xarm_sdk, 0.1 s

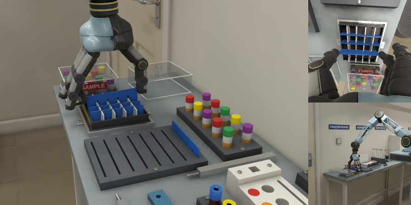R 647 198 65, 5 1 -100, -100 4 -5, 118, tips 0 -73 176, 30 100 174, 0 68 178, -30 106 172. Camera 439 -536 370, 36 84 -41, 92 -39 1
arm.set_servo_cartesian([647.3, 197.9, 64.6, -177.3, 0.5, -92.4])
arm.set_gripper_position(657)
arm.move_thumb(0.0, -73.3, 176.3)
arm.move_index(30.3, 100.0, 173.8)
arm.move_middle(0.0, 67.8, 178.5)
arm.move_ring(-30.3, 106.0, 171.6)

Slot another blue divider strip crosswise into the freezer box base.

arm.set_servo_cartesian([643.8, 197.7, 63.4, -177.3, 0.5, -92.4])
arm.set_gripper_position(574)
arm.move_thumb(0.0, -68.3, 177.1)
arm.move_index(30.3, 99.9, 173.9)
arm.move_middle(0.0, 60.4, 179.3)
arm.move_ring(-30.3, 111.1, 167.8)
